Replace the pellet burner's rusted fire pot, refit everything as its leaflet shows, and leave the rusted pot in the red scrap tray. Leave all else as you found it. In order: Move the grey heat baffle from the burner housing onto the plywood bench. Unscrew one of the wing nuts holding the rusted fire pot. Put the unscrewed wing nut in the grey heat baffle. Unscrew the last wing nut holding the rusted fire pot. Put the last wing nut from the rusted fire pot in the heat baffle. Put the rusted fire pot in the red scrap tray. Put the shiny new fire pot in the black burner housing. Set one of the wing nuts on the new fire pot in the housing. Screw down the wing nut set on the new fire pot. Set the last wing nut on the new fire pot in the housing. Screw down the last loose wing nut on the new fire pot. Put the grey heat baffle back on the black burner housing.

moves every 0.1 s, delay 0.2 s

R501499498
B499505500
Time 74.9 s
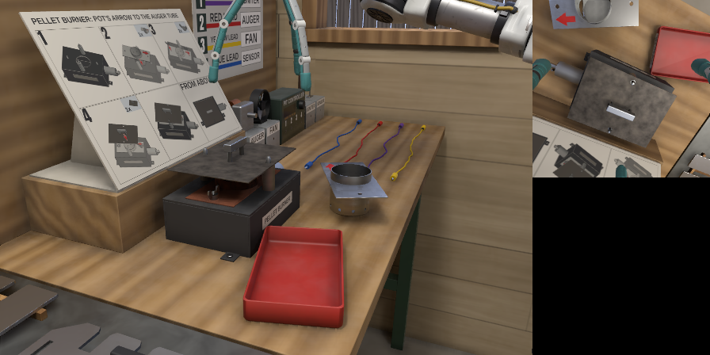C520 R503529449500600500449500414175t500404700i583548700m417548700e563495505

B496516500
R499499497 B492531500
B488545500
B486554500
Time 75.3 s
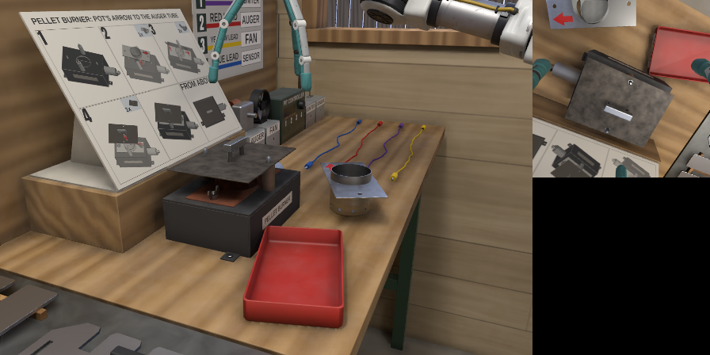C520 R501528442500600499449499414175t500404700i583548700m417548700e561495498

B485557500
B486552501
B488543501
B492529500
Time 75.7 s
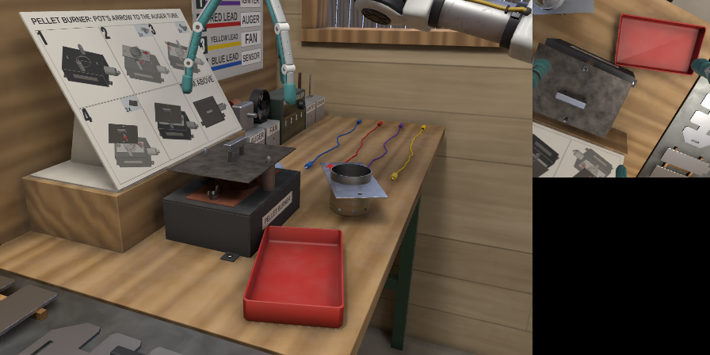C520 R492529415500600501450501414175t500404700i583548700m417548700e554495474

B496513500
hold
hold
hold
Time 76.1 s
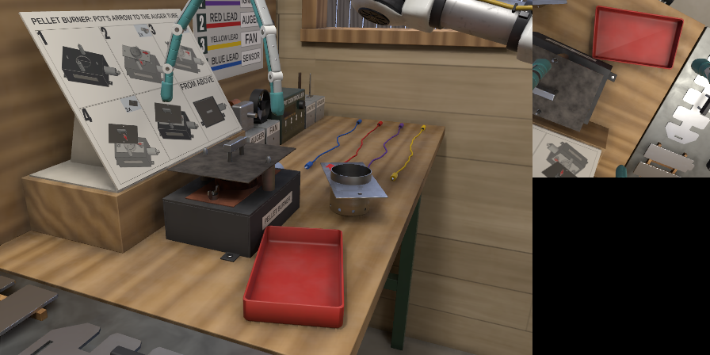C520 R492529412500600500449500414175t500404700i583548700m417548700e554496469

hold
hold
hold
hold
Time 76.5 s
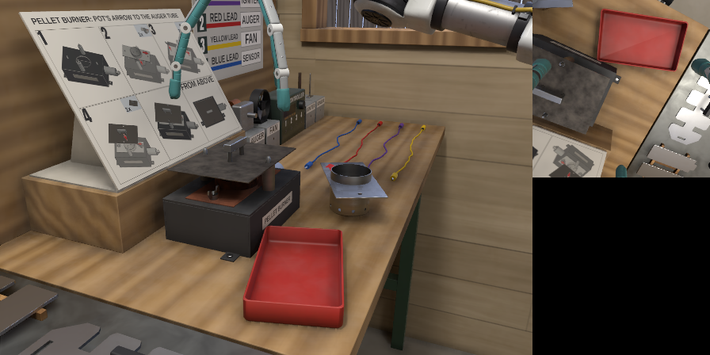C520 R492528412500600500450500414175t500404700i583548700m417548700e553495469

hold
R501499499
hold
hold
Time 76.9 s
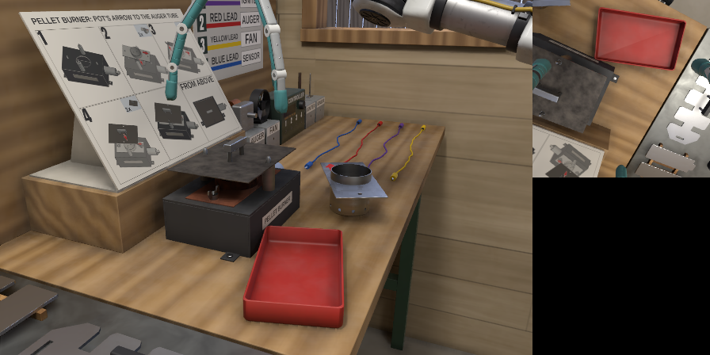C520 R492529412500600500450500414175t500404700i583548700m417548700e553495468

hold
R503497513500487500500t500504500i496498500m504498500e511491511
R505495528500473500500t500510500i491495500m509495500e523478520
R508493545500460500500t500512500i490494500m510494500e535469528
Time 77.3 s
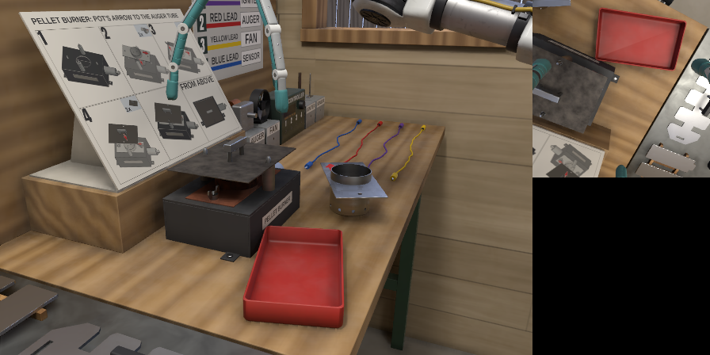C520 R492528414500600500456500410173t500407700i580546700m420546700e554495469

R509492551500453500500t500511500i491494500m509494500e540467528
R509492551500453500500t500511500i491494500m509495500e539469524
R507493545500458500500t500511500i490495500m510495500e535472518
R505494529500472500500t500511500i490495500m510495500e525480511
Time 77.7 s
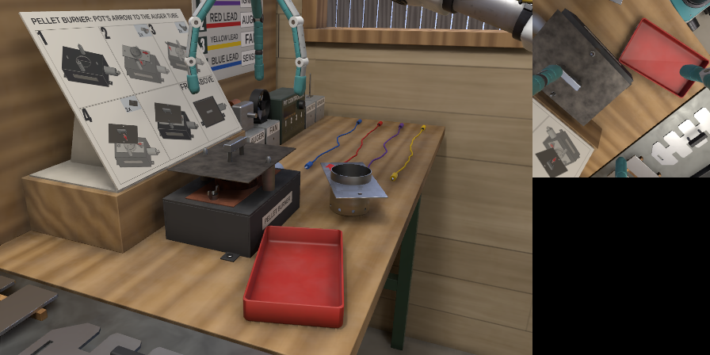C520 R495526432500600500507500400142t500423700i567538700m433539700e566484478

Rt500510500i491495500m509495500
R500498502500495500500t500513501i483490501m516490501
Rt500501500i499500500m500499500
R500499498t500505500i494496500m506496500
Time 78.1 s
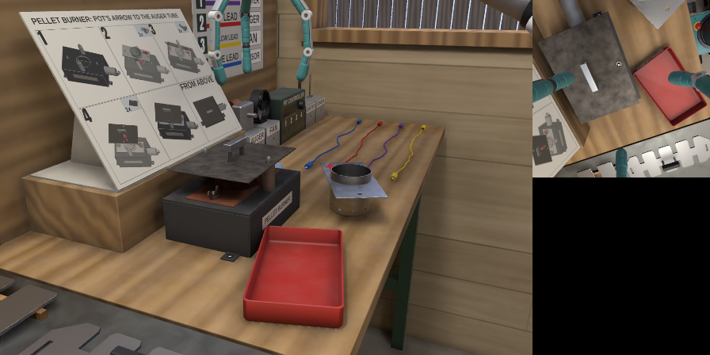C520 R496525437500600500525499403107t500438700i551529700m449530700e572479481

Rt500497499i505503499m496503499
R498503502500492501500t500504499i495497499m505497499e503499502
R494511508500478501500t500508500i492495500m508496500e502501503
R489518514500465500500t500512500i490494500m510494500e500510505
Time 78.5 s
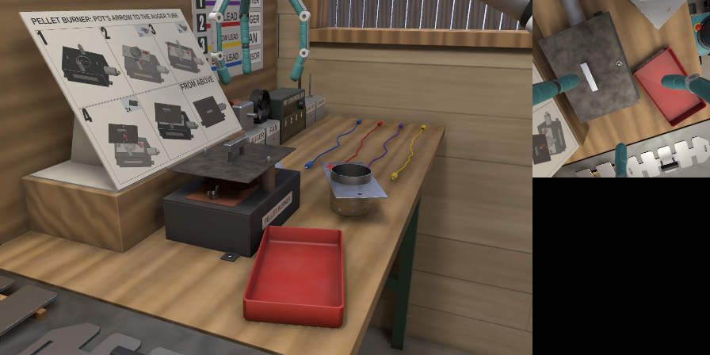C520 R496526437500600500527499404110t500438699i553530700m447530700e572478481

R487522518500457500500t500512500i490494500m510494500e495518506
R485526519500454500500t500512500i490494500m510494500
R485529519500454501500t500512500i490494500m510494500
R488532516501460501500t500512500i489494500m511494500
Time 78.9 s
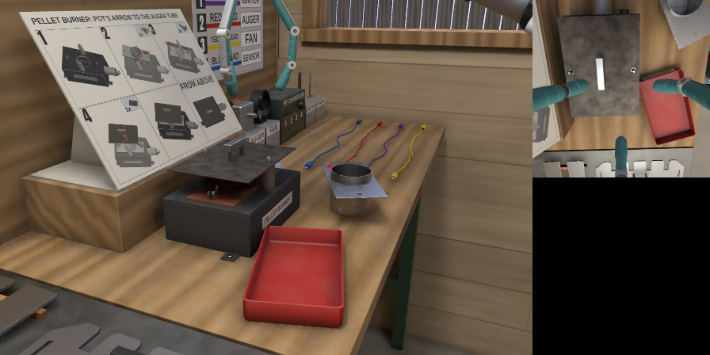C520 R492533443501600499566499425078t500454700i539522700m461523700e571483482

R491535511501471501500t500512500i490494500m511494500
R495529506501483500500t500507499i491495498m508495498
R498518502t500523494i471484491m528484491
Rt500501500i498499500m502499500
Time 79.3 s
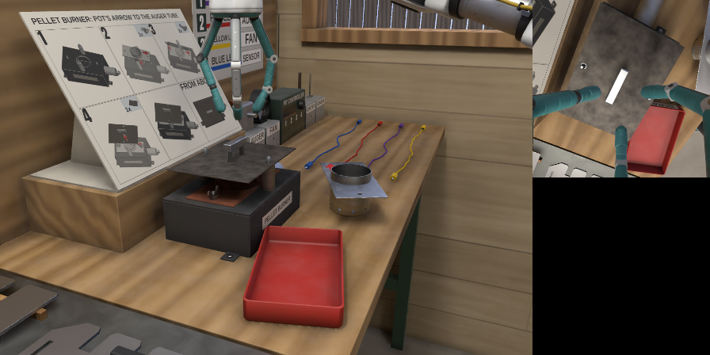C520 R488545448501600500590499457044t500470699i524514698m476514698e570492485

R501500499500499501500t500496502i507504503m494504503
hold
Rm495503501
R501501498
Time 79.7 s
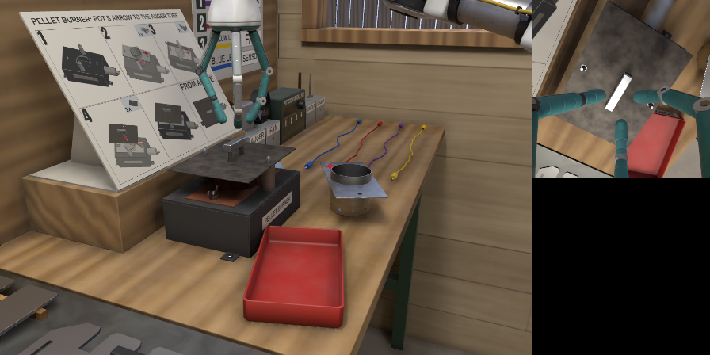C520 R488546449500600500591500458044t500471700i525514700m476514700e570493485

R500510498e501504502
R500521499e500508503
R500525499
R500524499
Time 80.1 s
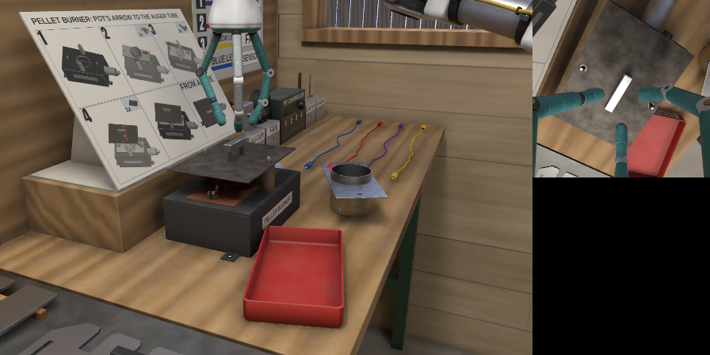C520 R488549449500600500591500458045t500471700i525514700m475515700e570494486

R500519499
R501516498
R501511498
hold
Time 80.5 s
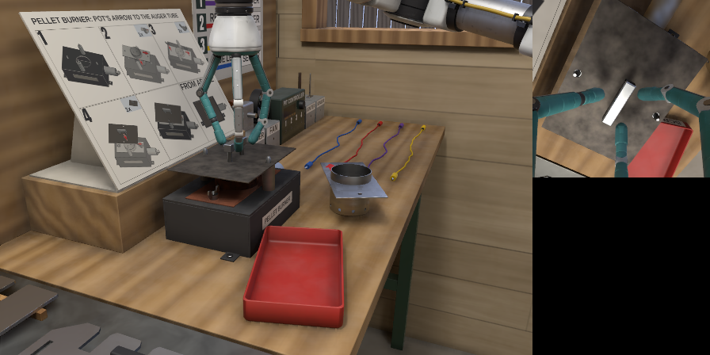C520 R488557449500600500591500458045t500471700i525514700m475515700e570498487

hold
Rt500503500i497498500m502498500
Rt500509500i492496500m507496500
Rt500512500i489494500m510494500
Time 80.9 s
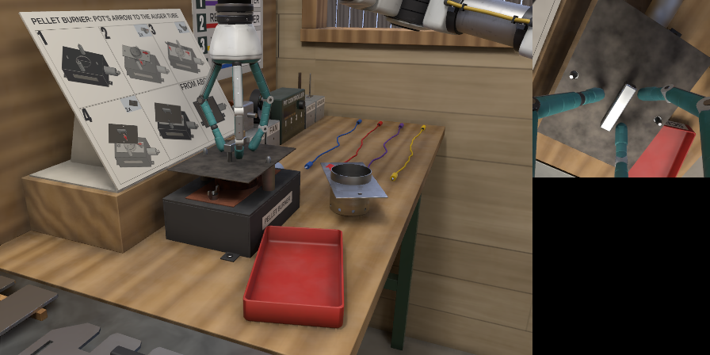C520 R488558449500600500591500458042t500473700i523513700m476514700e570499487

Rt500512500i489494500m511494500
Rt500506500i495497500m510494500
Rt500501500i495497500m505497500
Rt500503499i498498499m501499499
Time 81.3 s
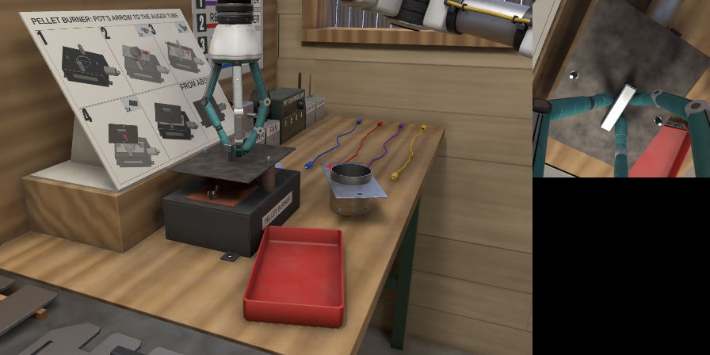C520 R488559449500600500591500458017t500484700i512508700m488507700e570499487

Rt500507498i493495497m505496497
R501498499t500512496i489493495m511493495
R501494499t500513496i487492495m513492495
R501489499
R500483498t500513496
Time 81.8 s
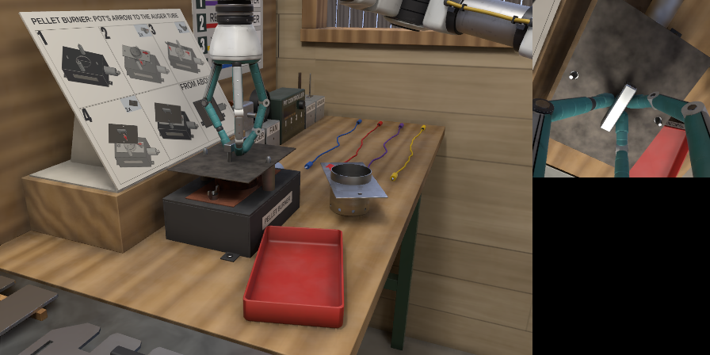C520 R488559449500600500591500458009t500485700i506506698m493506698e570499487

R500480498i492492496
R500475498
R501474498
R501479498
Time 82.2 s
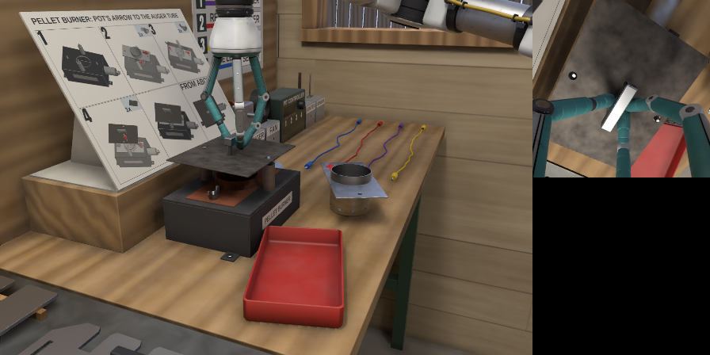C520 R488554449500600500591500458008t500486699i505507698m495507698e570497487

hold
hold
hold
hold
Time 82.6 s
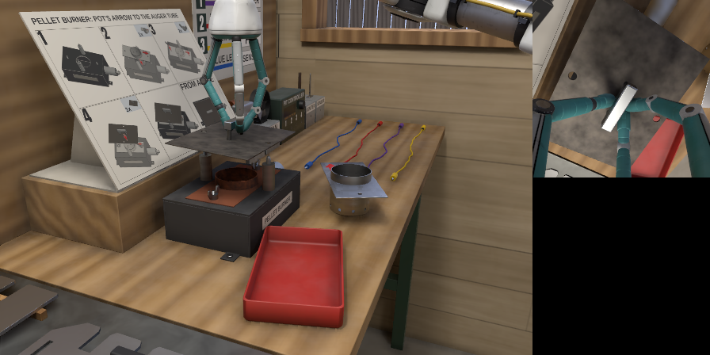C520 R488549449500600500591500458008t500486699i505507698m495507698e570495486

hold
R501496497
R501496496
hold
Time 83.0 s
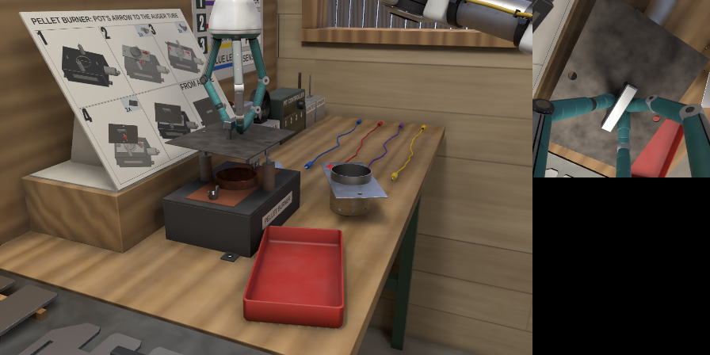C520 R488549449500600500591500458008t500486699i505507698m495507698e570495486

R501496497
hold
hold
R495497486500511500500e492496492
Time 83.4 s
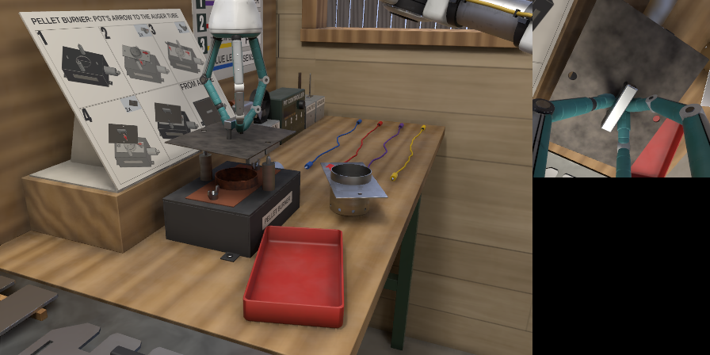C520 R488549448500600500591500458008t500486699i505507698m495507698e570494486

R488496473500523500500e485491484
R483496463501531500500e478491477
R482496460501533500500e477491475
R482497461501534500500e478491473
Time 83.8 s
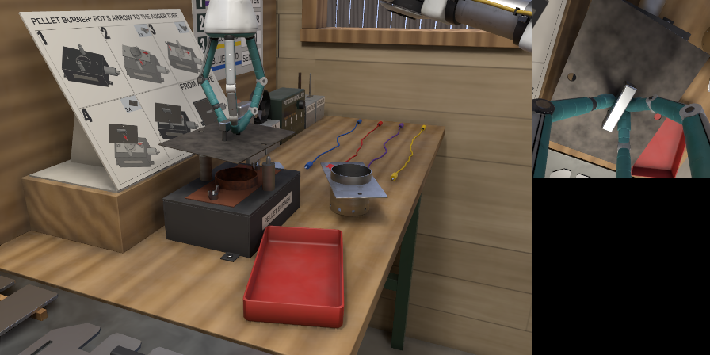C520 R484548440500600500578500437008t500486699i505507698m495507698e566492481

R482496461500534501500e479492474
R483497461500534501500e480492473
R483496461500534501500e479492471
R483496461500533500500e479494469
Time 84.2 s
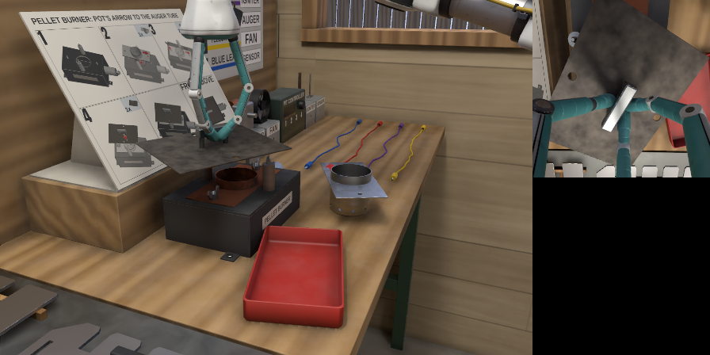C520 R477548427500600500547500412008t500486699i505507698m495507698e558489472

R483496461500533500500e478495467
R482497461500534500500e481494466
R482497461500534501500e481494465
R483497461500534501500e482494464
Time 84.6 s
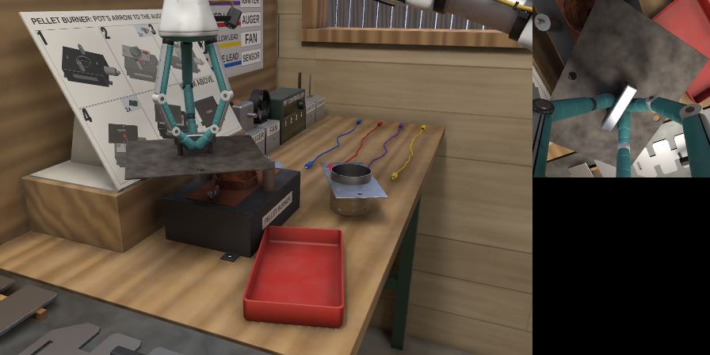C520 R472548416500600500514500401008t500486699i505507698m495507698e551487461

R483499461500533501500e482497463
R484508464500531500500e483502465
R486520467500528500500e484510471
R490532477500520500500e488514482
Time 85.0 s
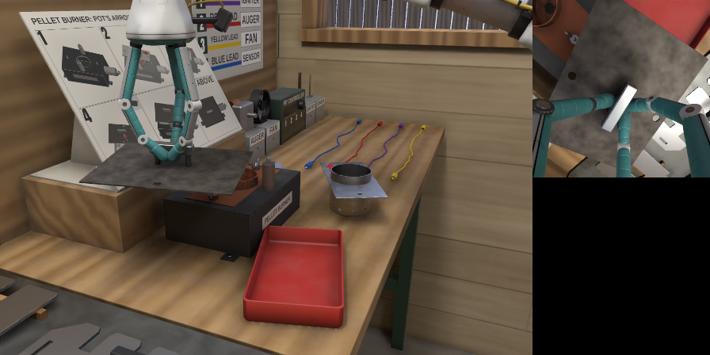C520 R465550402500600500471500404008t500486699i505507698m495507698e545485449

R495539487500511501500
R499542496
R501543499
R502544499
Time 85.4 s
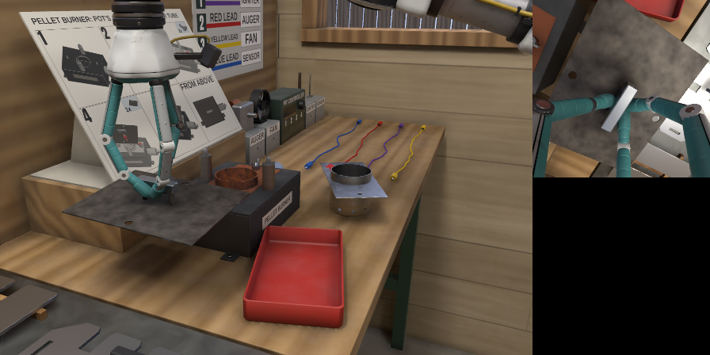C520 R463562397500600500458500409008t500486699i505507698m495507698e542490445

R501544499e494523502
R501542499e495521501
R501537499e495520500
R502529498e495517499
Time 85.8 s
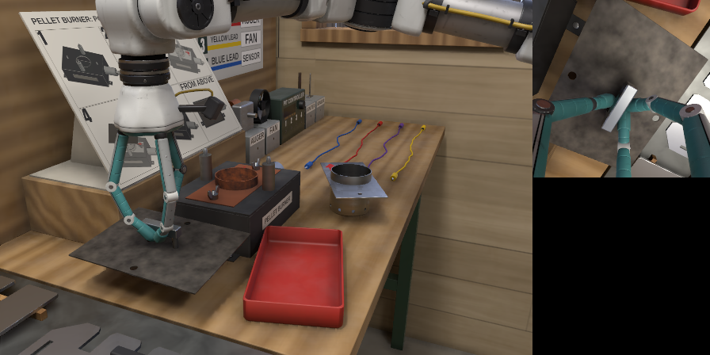C520 R463579398500600500458500409008t500486699i505507698m495507698e541498447

R501520499e496514499
R502513499e497510499
R502512499500500500500t500509497i494494497m505494497e498508499
R501507499t500503499i498498499m502498499
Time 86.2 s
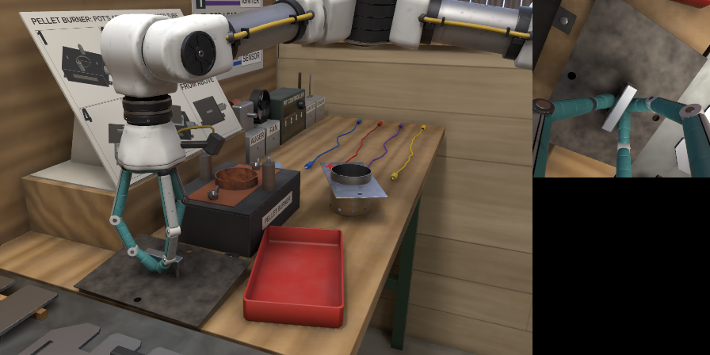C520 R463587398500600500458500409008t500486699i505507698m495507698e540503448

Rt500499500i501500500m499500500
Rt500499500i501501500m499501500
Rt500499500i502501500m498501500
Rt500499500i502501500m498501500
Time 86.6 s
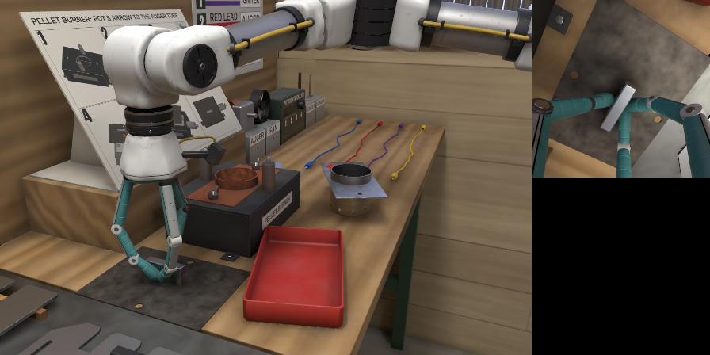C520 R463589398500600500458499409012t500483700i506508698m494508698e540504448

Rt500495499i507503500m493503500
Rt500489499i513505501m487505501
Rt500488500i516506501m485506501
Rt500494500m489504501
Rm494502501
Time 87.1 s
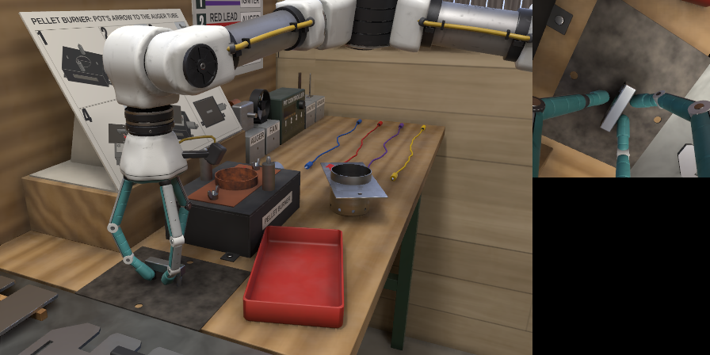C520 R463589398500600500458499409036t500472699i519513699m481513699e540504448

hold
Ri501500500
Rm499500500
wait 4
R500499499
R500500500
hold
hold
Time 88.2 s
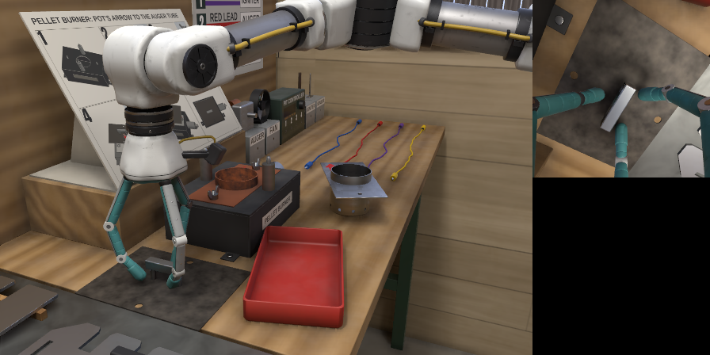C520 R463589398500600500458500409046t500471699i525515699m475515700e540504448

hold
R501484498t500502500i499499500m502499500
R501468499t500505499i493496498m508496498
R501450501500499500500t500501500i499499500m501499500
R504443505500495500500e506473501
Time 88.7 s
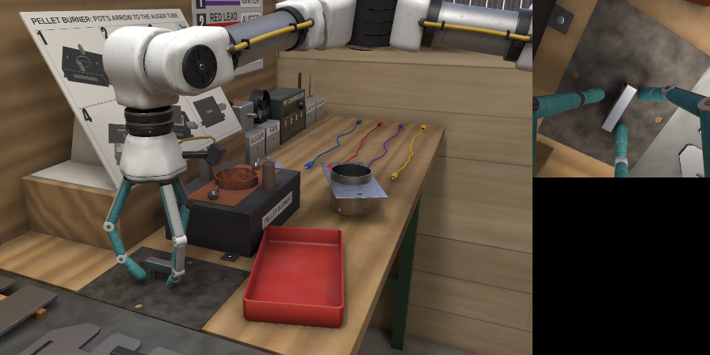C520 R463585398500600500458500409040t500473699i523513699m477513699e540502448

R510446516500486500500e510474511
R516453529500477500500e517478525
R523467542500467500500e521488537
R527479550500461499500e526496545
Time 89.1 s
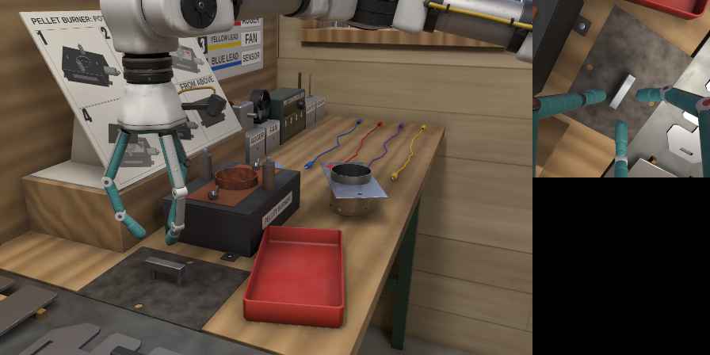C520 R465569401499600500467500406042t500473699i523513699m476513699e544493452

R530488554501457499500e529502548
R531493556501456500500e532506549
R530494556500456500500e534507547
R530494555500456500500e534508543
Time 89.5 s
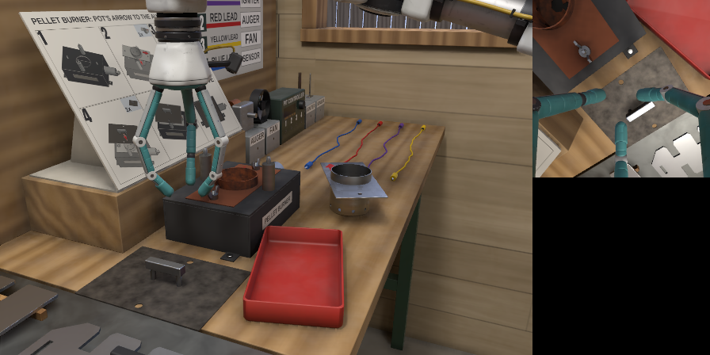C520 R474562418500600500511500401042t500473699i524513699m476513699e554492469

R530494555500456499500e534509539
R530494555501455499500e536510537
R530493555501455500500e536509534
R531494554501455500500e538508532
